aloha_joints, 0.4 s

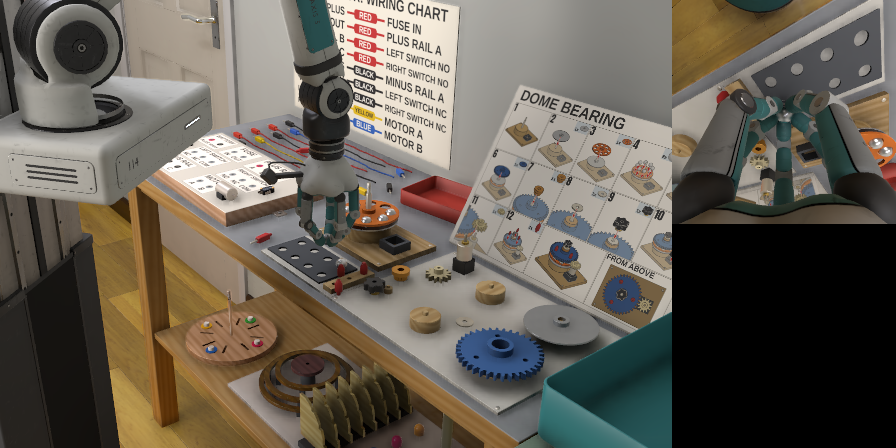R joints -47 40 126 0 14 -15, 330 294 64, 0 0 -100, 48 88 1, 15, tips 0 -16 146, 16 -5 146, 9 13 146, -9 12 146, -14 -5 146. Torso joints 815. Base. Camera 686 -938 682, -24 87 -42, 96 27 0
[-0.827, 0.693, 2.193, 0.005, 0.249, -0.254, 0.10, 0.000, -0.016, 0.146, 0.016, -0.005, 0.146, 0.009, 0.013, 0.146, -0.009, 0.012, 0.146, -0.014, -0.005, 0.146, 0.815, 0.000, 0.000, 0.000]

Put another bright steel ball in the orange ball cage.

[-0.929, 0.666, 1.992, 0.003, 0.479, -0.149, 0.00, 0.000, -0.009, 0.141, 0.005, -0.001, 0.140, 0.002, 0.003, 0.139, -0.002, 0.002, 0.139, -0.003, -0.001, 0.140, 0.815, 0.000, 0.000, 0.000]
